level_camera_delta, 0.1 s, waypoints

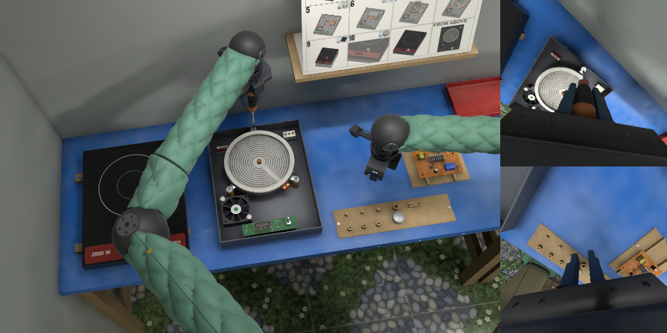R 276 1297 647, 0 100 0, 44 0 90, 17. L -54 1208 834, 0 100 0, 81 0 58, 29. Base. Camera 1415, -4 89 46, 100 5 0

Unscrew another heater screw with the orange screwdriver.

R501501500500500501500 L499501500500550500471 B500500500
